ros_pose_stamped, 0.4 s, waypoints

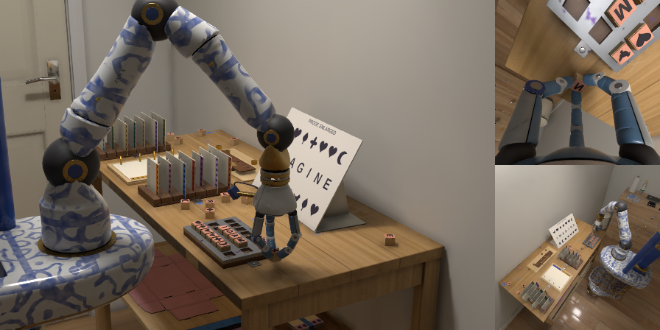R 416 -199 46, 0 0 -100, 98 18 0, 18, tips 0 -15 145, 17 8 146, -16 7 146. Base. Camera -287 -1390 679, 45 84 -31, 88 -47 0
pose: {position: {x: 0.4159, y: -0.1988, z: 0.0456}, orientation: {x: -0.642, y: -0.767, z: 0.000, w: 0.001}}
gripper: {position: 0.0184}
thumb: {thumb_x: 0.0000, thumb_y: -0.0153, thumb_z: 0.1448}
index: {index_x: 0.0171, index_y: 0.0084, index_z: 0.1460}
middle: {middle_x: -0.0158, middle_y: 0.0068, middle_z: 0.1458}
base: {forward: 0.0000, left: 0.0000, turn_left: 0.000}

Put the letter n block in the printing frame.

pose: {position: {x: 0.4057, y: -0.1169, z: 0.1155}, orientation: {x: -0.856, y: -0.517, z: 0.001, w: 0.004}}
gripper: {position: 0.0034}
thumb: {thumb_x: 0.0000, thumb_y: -0.0123, thumb_z: 0.1436}
index: {index_x: 0.0041, index_y: 0.0052, index_z: 0.1408}
middle: {middle_x: -0.0028, middle_y: 0.0047, middle_z: 0.1408}
